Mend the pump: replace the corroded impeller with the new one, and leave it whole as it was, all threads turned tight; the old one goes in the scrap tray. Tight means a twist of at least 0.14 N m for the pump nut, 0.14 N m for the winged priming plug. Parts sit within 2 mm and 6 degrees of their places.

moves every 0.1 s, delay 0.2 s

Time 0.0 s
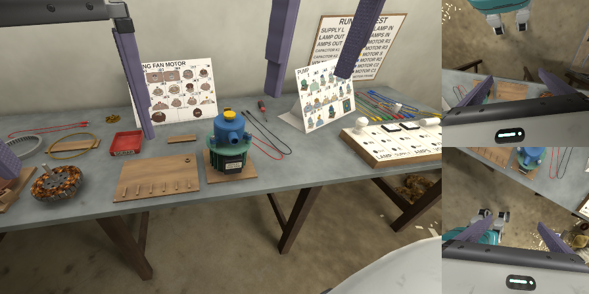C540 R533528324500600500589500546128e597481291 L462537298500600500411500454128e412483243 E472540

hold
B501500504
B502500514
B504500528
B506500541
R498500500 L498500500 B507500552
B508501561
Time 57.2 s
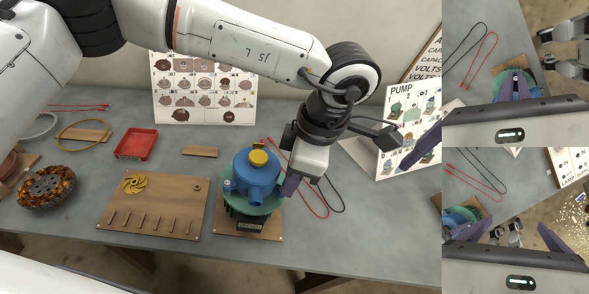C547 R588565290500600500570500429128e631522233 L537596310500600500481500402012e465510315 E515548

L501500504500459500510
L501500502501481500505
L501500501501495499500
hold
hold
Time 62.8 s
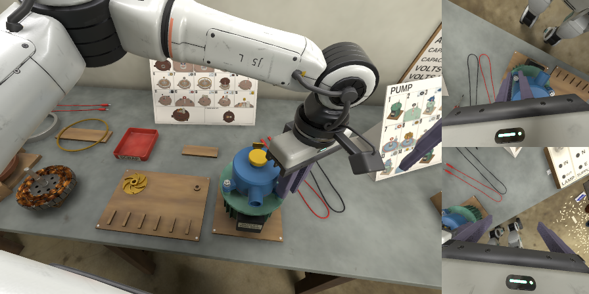C547 R588565290500600500570500429128e631522233 L535596308500600500401500485018e462515318 E515548

L498501500500519501500
L500500500
L501500500500500500500
L500500500
hold
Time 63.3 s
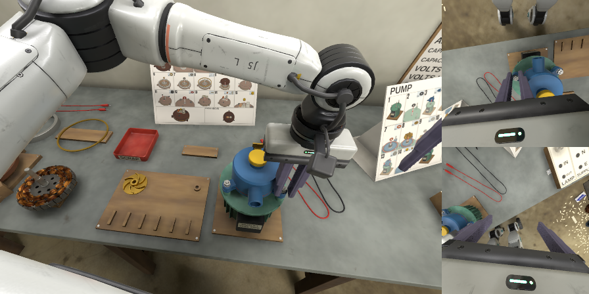C547 R588565290500600500570500429128e631522233 L535596308500600500401500512012e461517318 E515548

L501500500500488500500
L503500501500465500500
L504500501500450500500
L504500502500446500500e504490496
L504500503500446500500
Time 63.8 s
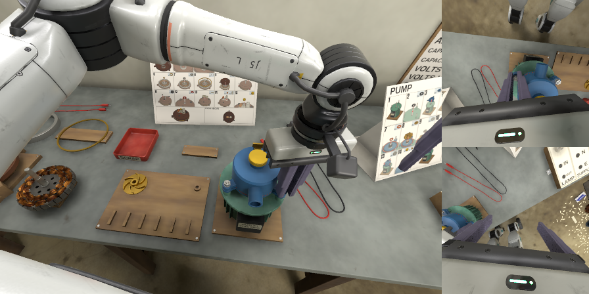C547 R588565290500600500570500429128e631522233 L536596308500600500406500467012e462516318 E515548

L503500503501446500500
L503500504501446500500
L502500504500446499500
L501500505500446499500e502488495
L500500505501446500500e503487494
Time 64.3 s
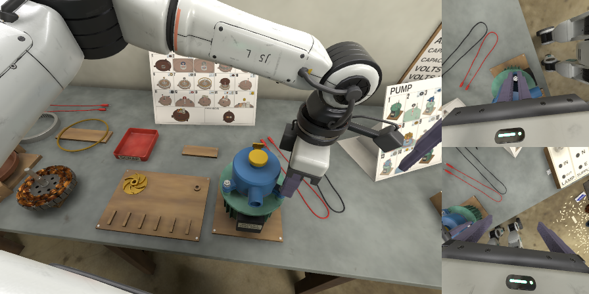C547 R588565290500600500570500429128e631522233 L537596310500600500481500402012e464511316 E515548

L500500504501458500510
L500500502501480500506
hold
L501500501
L500500500500501500500
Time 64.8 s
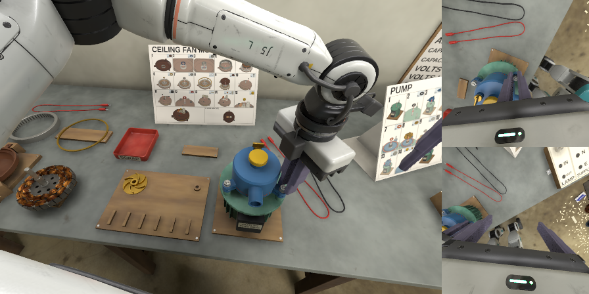C547 R588565290500600500570500429128e631522233 L537596311500600500540500408018e465507314 E515548

hold
L500500499500513500500
L500500497500535500500
L500500496500549500500
L500500496500554500500
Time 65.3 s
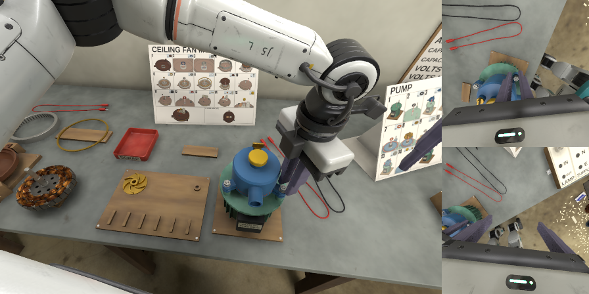C547 R588565290500600500570500429128e631522233 L537596311500600500515500401018e465509315 E515548

L499501496500555500500
L498500496500554500500e498507503
L497500497500554500500e498504502
L497500498500554500500
L496500498500554501500
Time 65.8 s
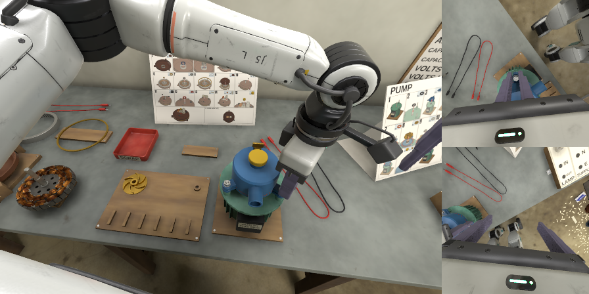C547 R588565290500600500570500429128e631522233 L536596309500600500422500437018e463513317 E515548

L496500499500554501500
L497500500500542500482
L498500500500520500500
L500500500
hold
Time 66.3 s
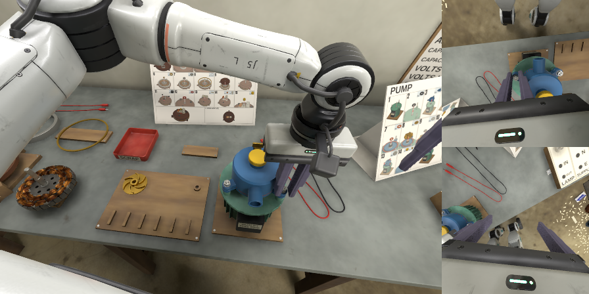C547 R588565290500600500570500429128e631522233 L535596308500600500401500512018e461517318 E515548

hold
hold
L501500500500487500500
L503500500500465500500
L504500501500451500500
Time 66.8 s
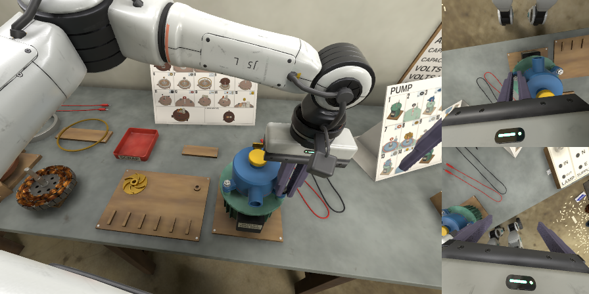C547 R588565290500600500570500429128e631522233 L535596308500600500400500505012e461517318 E515548

L504500502500447499500e504490496
L504500503500446499500e503489496
L504500503500445500500e504490496
L503500504500445500500
L502500504501446499500
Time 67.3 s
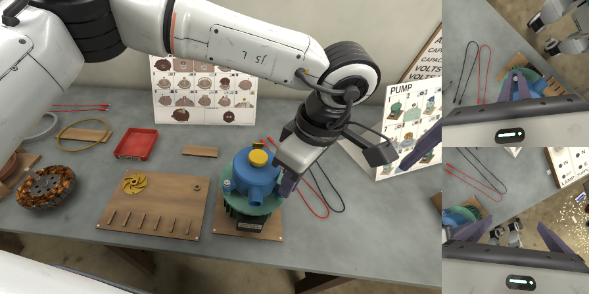C547 R588565290500600500570500429128e631522233 L537596309500600500443500418012e464512316 E515548

L501500505501446500500
L500500505500446500500
L500500504500459500510
L500500502501481500506
L501500501501495500500
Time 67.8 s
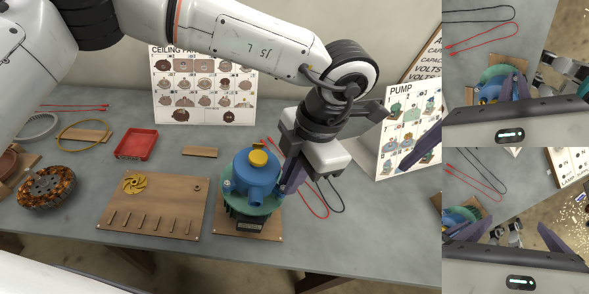C547 R588565290500600500570500429128e631522233 L537596311500600499535500406012e465508315 E515548

hold
hold
hold
L499500499500513500500
L500500497500535500500e498504502
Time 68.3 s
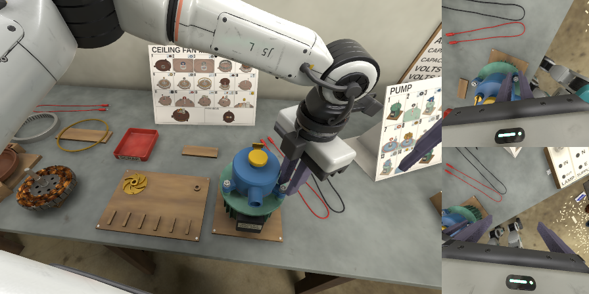C547 R588565290500600500570500429128e631522233 L537596311500600500539500408018e465508314 E515548

L500500496500550500500
L500500496500554500500
L499500496500554500500
L498500496500554500500
L497500497500555500500e496507503
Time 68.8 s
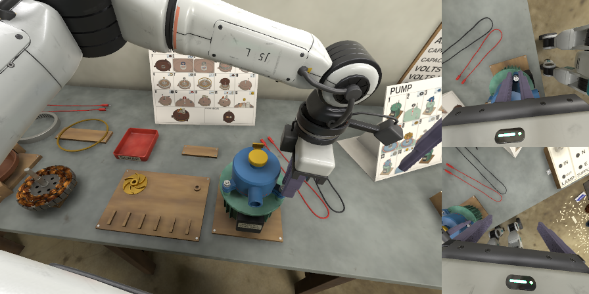C547 R588565290500600500570500429128e631522233 L537596309500600500445500416018e464512316 E515548

L496500498500555500500
L496500498500554501500
L496501499500554501500
L497501500500542500482
L499500500500519500500
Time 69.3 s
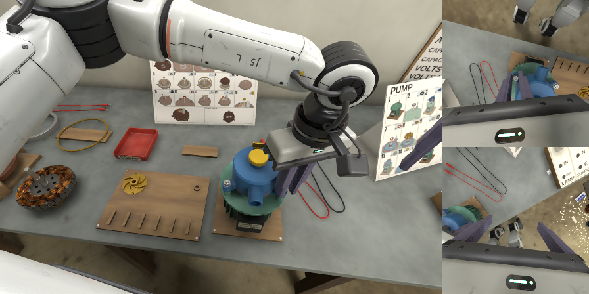C547 R588565290500600500570500429128e631522233 L535595308500600500400500495018e461516318 E515548

hold
L500500500500500500500
L500500500
hold
hold
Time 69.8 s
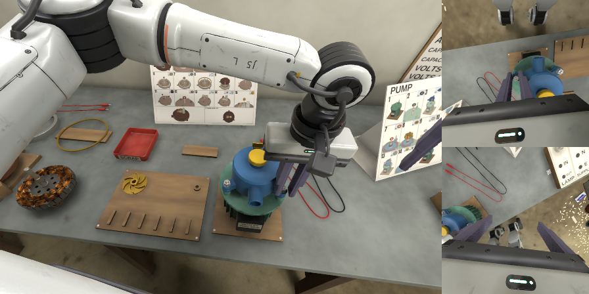C547 R588565290500600500570500429128e631522233 L535596308500600500401500512018e461517318 E515548

hold
hold
hold
L501500500500488500500
L503500500500466500500e504492497
L504500501500450500500
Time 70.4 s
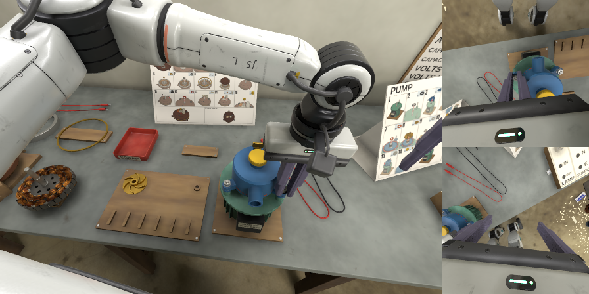C547 R588565290500600500570500429128e631522233 L535595308500600500400500497012e461517318 E515548

L504500501500446500500
L504500502500446500500
L504500503500446499500
L503500504500446499500e503489496
L502500504500446499500
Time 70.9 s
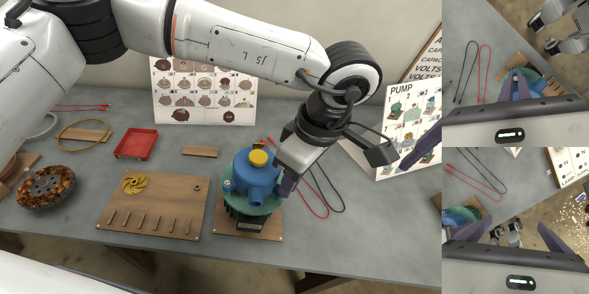C547 R588565290500600500570500429128e631522233 L537596309500600500443500418012e464513316 E515548

L502500505501446500500
L501500505500446500500
L501500504501458499500
L501500502501480499500
hold
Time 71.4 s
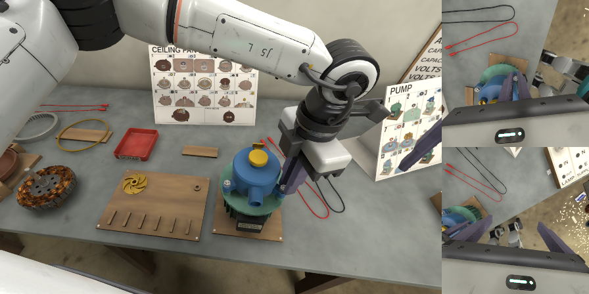C547 R588565290500600500570500429128e631522233 L537596311500600500535500406012e465508314 E515548

L501500501
hold
L501500501500500500510
L501500501500500500506
hold
hold
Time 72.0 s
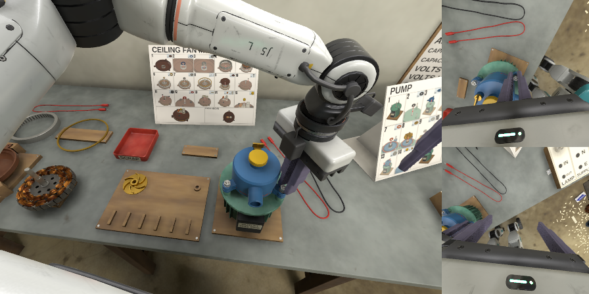C547 R588565290500600500570500429128e631522233 L537596311500600500540500408014e465508314 E515548

hold
hold
L500500499500513500500
L501500497500536500500
L500500496500550500500
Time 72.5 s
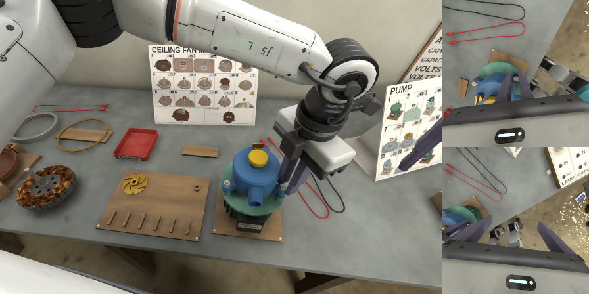C547 R588565290500600500570500429128e631522233 L537596311500600500532500405018e465508314 E515548

L499500496500554500500e498507503
L499500496500554500500e498505502
L498501496500554500500
L497500497500554500500
L496500498500554500500
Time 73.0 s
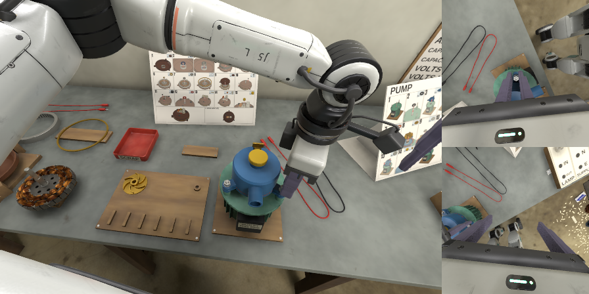C547 R588565290500600500570500429128e631522233 L537596309500600500437500422018e463513316 E515548

L496500498500555500500
L497500499500555500500
L497500500500541501482
L498500500500519500500
L500500499500505500500
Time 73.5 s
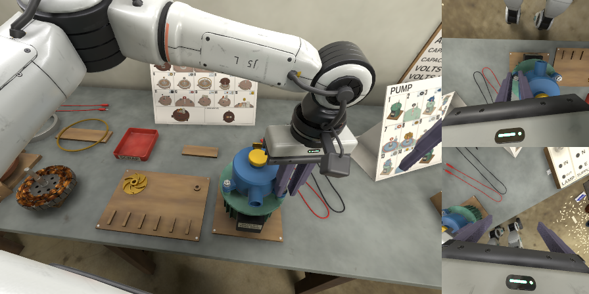C547 R588565290500600500570500429128e631522233 L535595308500600500400500508018e461517318 E515548

hold
L501500500500487500500
L503500500500465500500e504492497
L504500500500450500500
L504500501500446500500
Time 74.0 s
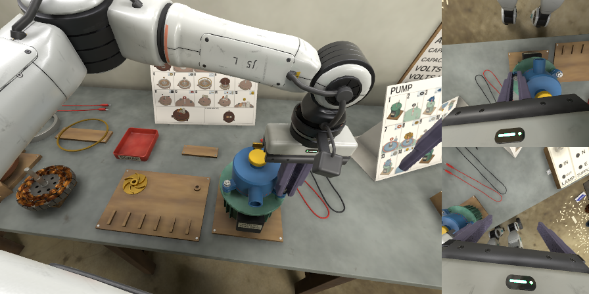C547 R588565290500600500570500429128e631522233 L535595308500600500401500488012e462516318 E515548

L504500502500446500500
L504500503500446499500
L503500504500446499500e503490496
L503500504500446500500e503488495
L502500504500446500500
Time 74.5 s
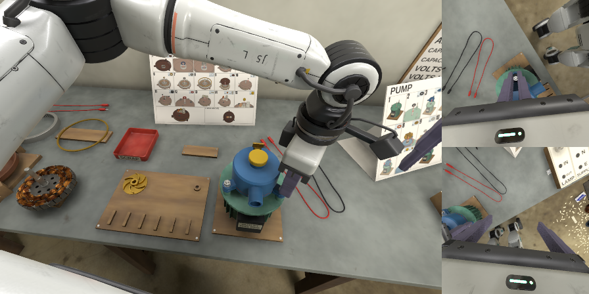C547 R588565290500600500570500429128e631522233 L537595310500600500461500408012e464512316 E515548

L501500505501446499500
L501500504501458499510
L501500502501480500506
hold
hold
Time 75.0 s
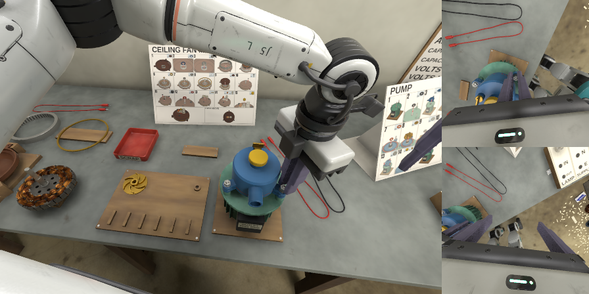C547 R588565290500600500570500429128e631522233 L537595311500600500539500408021e465508314 E515548

hold
L499500501
hold
hold
L501500499500512500500
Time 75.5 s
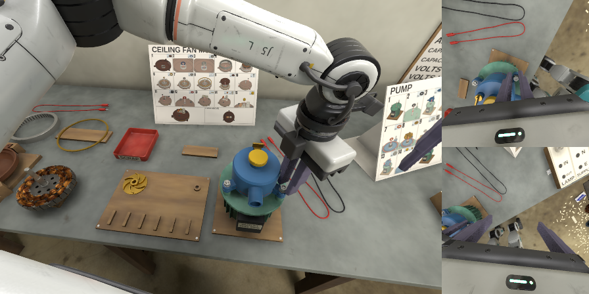C547 R588565290500600500570500429128e631522233 L537595311500600500539501408018e465508314 E515548

L501500497500535500500
L500500496500550500500
L499501496500554500500
L499500496500554500500e498507503
L498500496500554500500e499505502
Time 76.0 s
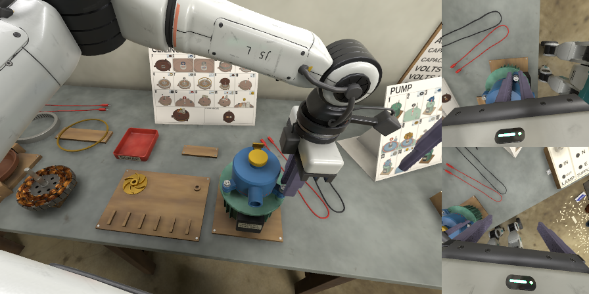C547 R588565290500600500570500429128e631522233 L537596310500600501474501404018e464512316 E515548

L497500497500554500500
L496500498500554501500
L496500498500554501500
L497500499500555500500
L497500499500542500482
